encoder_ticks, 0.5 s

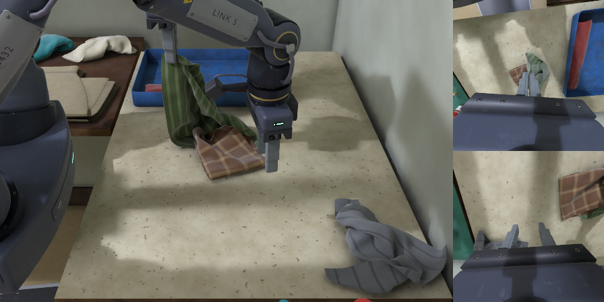R joints -23 48 -9 80 -14 56 20, 544 -69 123, 4 3 -100, -8 100 3, 42. L joints -21 15 0 109 -21 65 13, 388 142 225, 1 0 -100, 30 95 0, 2. Torso joints 490. Base. Camera 398 -712 611, 9 80 -59, 99 -11 0
1791,2590,1950,2962,1888,2687,2271,42,1814,2213,2048,3284,1809,2790,2199,2,490,0,0,2048

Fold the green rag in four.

1724,2695,1959,2867,1896,2727,2340,42,1824,2193,2039,3312,1807,2779,2205,3,490,0,0,2048
